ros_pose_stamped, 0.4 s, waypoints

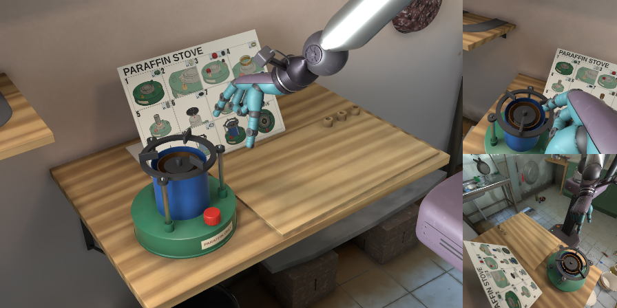R 493 293 309, 6 46 -89, 99 5 9, 72, tips 15 -12 123, 15 105 123, 6 43 74, -10 40 66, -21 39 60. Base. Camera -318 747 868, 73 -40 -56, -51 -86 -4
pose: {position: {x: 0.4930, y: 0.2933, z: 0.3090}, orientation: {x: -0.663, y: -0.710, z: -0.194, w: 0.137}}
gripper: {position: 0.0715}
thumb: {thumb_x: 0.0150, thumb_y: -0.0124, thumb_z: 0.1229}
index: {index_x: 0.0147, index_y: 0.1048, index_z: 0.1234}
middle: {middle_x: 0.0060, middle_y: 0.0435, middle_z: 0.0741}
ring: {ring_x: -0.0098, ring_y: 0.0398, ring_z: 0.0662}
little: {little_x: -0.0215, little_y: 0.0392, little_z: 0.0599}
base: {forward: 0.0000, left: 0.0000, turn_left: 0.000}

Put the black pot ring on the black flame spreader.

pose: {position: {x: 0.4855, y: 0.2884, z: 0.3150}, orientation: {x: -0.668, y: -0.704, z: -0.195, w: 0.145}}
gripper: {position: 0.0714}
thumb: {thumb_x: 0.0151, thumb_y: -0.0123, thumb_z: 0.1230}
index: {index_x: 0.0148, index_y: 0.1050, index_z: 0.1234}
middle: {middle_x: 0.0061, middle_y: 0.0432, middle_z: 0.0740}
ring: {ring_x: -0.0098, ring_y: 0.0399, ring_z: 0.0663}
little: {little_x: -0.0213, little_y: 0.0392, little_z: 0.0599}
base: {forward: -0.0001, left: -0.0001, turn_left: 0.000}
